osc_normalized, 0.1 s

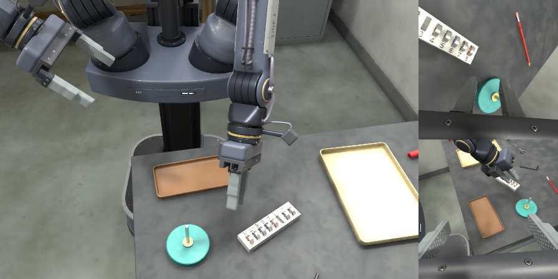R 436 -84 305, 9 76 -64, 99 -11 0, 110. L 562 176 104, 61 -10 -79, 70 -41 59, 31. Camera 974 124 730, -68 0 -74, -1 100 1

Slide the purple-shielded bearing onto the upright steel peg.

[0.000, 0.000, 0.000, 0.000, 0.000, 0.000, -1.00, 0.005, 0.029, -0.006, -0.058, 0.053, 0.078, 0.44]
